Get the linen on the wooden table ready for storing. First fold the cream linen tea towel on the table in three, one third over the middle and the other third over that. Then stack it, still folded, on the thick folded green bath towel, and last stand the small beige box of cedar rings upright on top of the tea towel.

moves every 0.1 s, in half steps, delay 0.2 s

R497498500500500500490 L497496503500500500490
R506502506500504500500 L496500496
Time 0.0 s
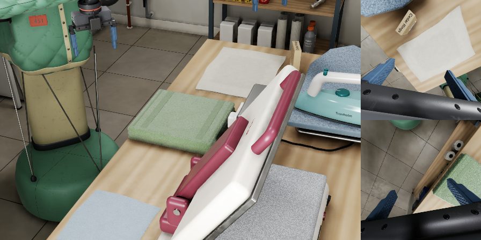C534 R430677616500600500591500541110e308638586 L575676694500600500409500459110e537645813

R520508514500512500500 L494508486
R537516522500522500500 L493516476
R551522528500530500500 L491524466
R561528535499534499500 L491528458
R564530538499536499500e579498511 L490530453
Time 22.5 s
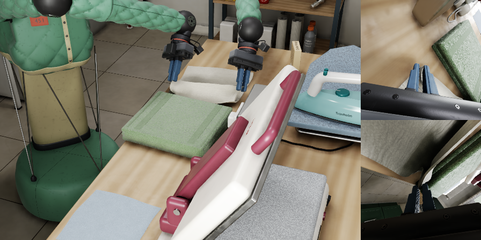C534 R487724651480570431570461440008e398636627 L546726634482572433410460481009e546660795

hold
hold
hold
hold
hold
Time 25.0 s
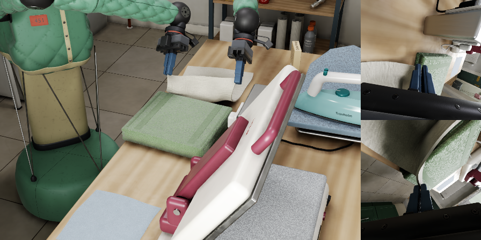C534 R484711639483569430573461444003e389627623 L542713626484572432468431435003e545647787

hold
L497496503500500500509
hold
L496496501500500500509
hold
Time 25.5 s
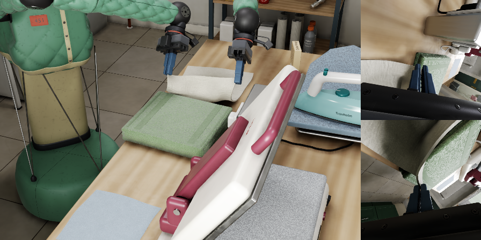C534 R484711639483569430573461444003e388627622 L542713626484572432471431434004e545647787

hold
hold
R496496501500504494500
R496498501498510487500
R494498503497516483500
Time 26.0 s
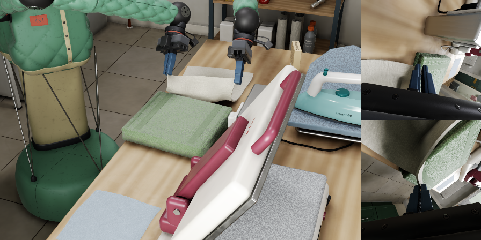C534 R484711639483569430573461444003e388627622 L542713626484572432471431434004e545647787

R494498503496522479500
R496498504496524476500 L499496501
R496500504496524476500
R496500504496524476500
R494498503496526476500e510500510
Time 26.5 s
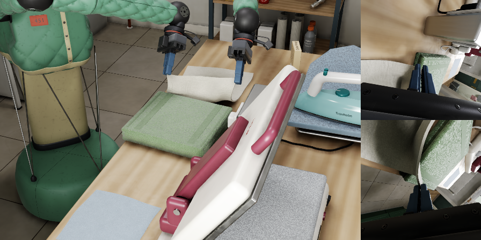C534 R483712640483570431555448434003e388628621 L542713626484572432471431434004e545647787

R494498503494526475500e510480521 L497496503
R496498504494524475500
R496498504496524476500
R494500503497524477500 L497498500501502499500
R496500501497524477500
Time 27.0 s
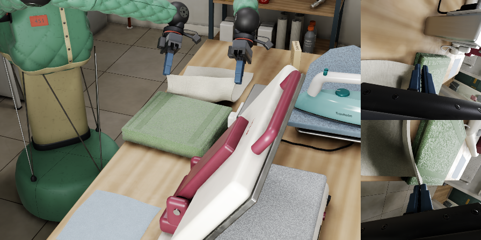C534 R483712640483571431526436428003e388625623 L542713626484572432471431434004e545647787

R494500503496522479500
R496498504496518482500
R496496504497512486500 L499494504
R497496503499508493500
R497498500
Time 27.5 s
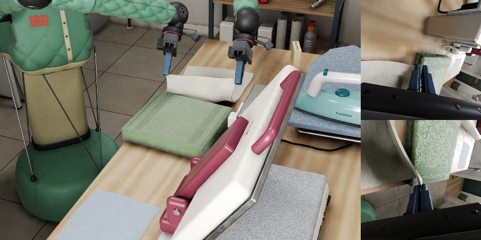C534 R482713641483572432501431427003e387627622 L542714625483572433470431434004e545647786

hold
hold
R494504506 L497502503
R493512510 L499508507
R493518518 L504514516499500501500
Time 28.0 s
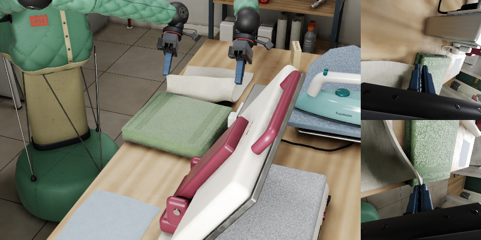C534 R482713641483572432498431427003e387627622 L542714626483572433470431434004e545647787

R497520525 L507516524
R503518531 L510516530
R507514530 L507512530
R506508525 L505508527
R503504520501500499500 L502504521
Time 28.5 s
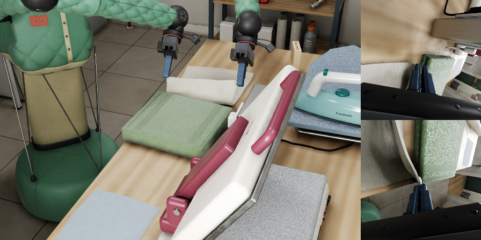C534 R482718646483572432498431428003e390630623 L545718630483572432471431434004e545652791

R500500511 L500500511
hold
hold
hold
R500504508 L500500508
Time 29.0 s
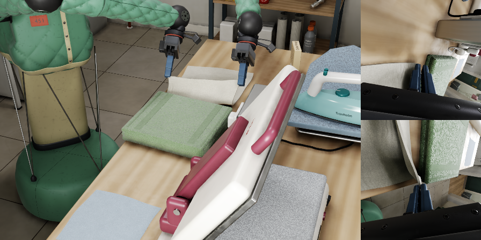C534 R483719650483572433498432427003e393631625 L546720633483572432471431434004e545656795

R502510516 L503508517
R506520523 L504518524
R507526524 L507524527
R506530525 L506526525
R504526521 L504524521503500500500
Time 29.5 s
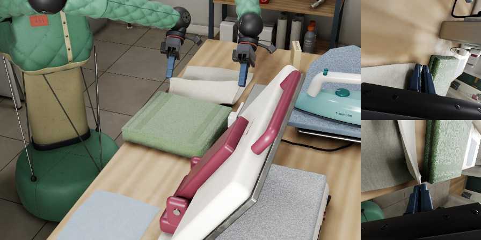C534 R484723653483572433498432427003e395633626 L547723637483572432471431434004e545659797

R503522517 L502522518
R503516511 L502516513
R500510506 L499508507
hold
hold
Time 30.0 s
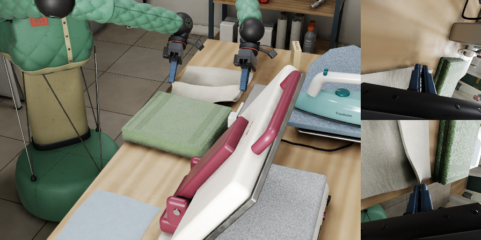C534 R486729657483572433498432427003e399637629 L548729641483572433471431433004e545664801

hold
R497496503 L497496503
hold
hold
R497498503500502500500
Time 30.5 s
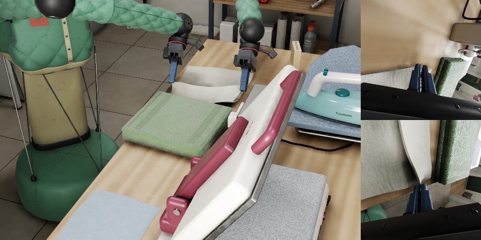C534 R486730657483572433498432427003e400638629 L548730641483572433471431433004e545664801

hold
hold
hold
R497496500500500500525 L497494503499500499524
hold
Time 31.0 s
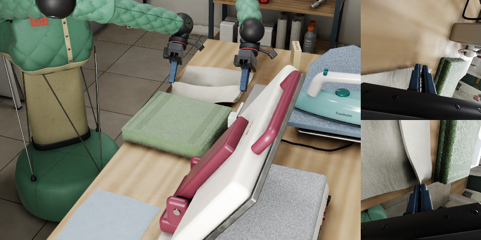C534 R486730658483572433497431427003e400638629 L549730641483572433471431433004e545664801

hold
hold
hold
hold
hold
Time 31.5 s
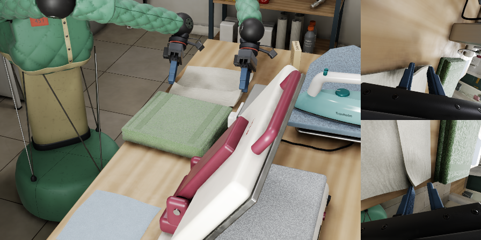C534 R486730657482572433497431427028e400638629 L549729641483572433470431434028e545665802

hold
R497498500
hold
hold
hold
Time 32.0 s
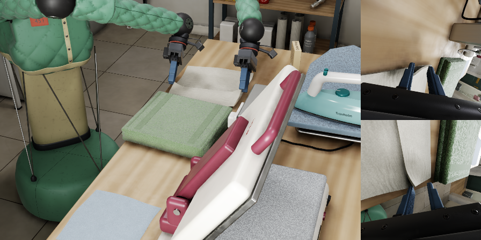C534 R486730657482572433497431427028e400638629 L549729641483572433470431434028e545665802

R503488514 L502490516
R509480528 L506482531501500501500
R512476542503506497500 L510476544506494503500
R513478547507512493500 L512476545511488503500
R513482544513520487500 L509480542517482503500
